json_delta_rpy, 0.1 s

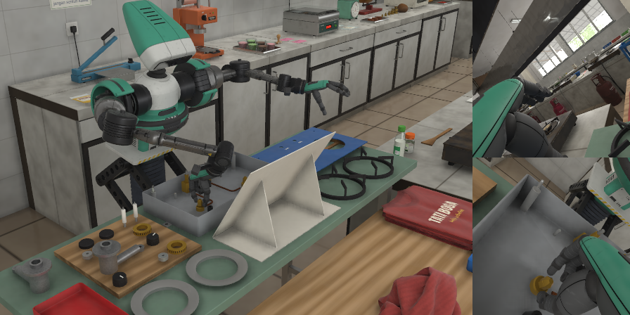R 479 -202 43, 0 1 -100, -100 8 0, 15, tips 15 26 124, 15 68 126, 6 43 74, -10 40 66, -21 39 59. L 557 495 223, 64 30 -71, -64 -30 -71, 96, tips 15 12 123, 21 -106 124, 4 -106 125, -13 -107 122, -28 -104 102. Base. Camera 1584 -1305 872, -60 70 -40, 76 65 0

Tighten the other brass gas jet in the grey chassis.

{"right": {"position": {"x": -0.3, "y": 0.0, "z": 0.5}, "rotation": {"roll": 0.0, "pitch": 0.0, "yaw": 3.2}, "grip": 0.16}}
